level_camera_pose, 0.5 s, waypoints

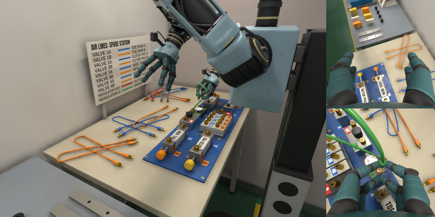R 210 389 1050, -53 79 -30, -50 -1 87, 7, tips 18 -8 129, 19 15 131, -19 4 129, -19 -5 130. L -38 181 644, -50 77 -41, -64 0 77, 112, tips 19 66 131, 19 -66 131, -19 -66 131, -19 66 131. Base. Camera 495, -1 40 92, 100 2 0
R552597513447579470450499587007t500500500i500500500m500500500r500500500 L490545411450577459436500577112t500500500i500500500m500500500r500500500 B500500500

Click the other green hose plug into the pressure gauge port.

R553598511447579469450500587000t500511495i501473487m500481488r500520488
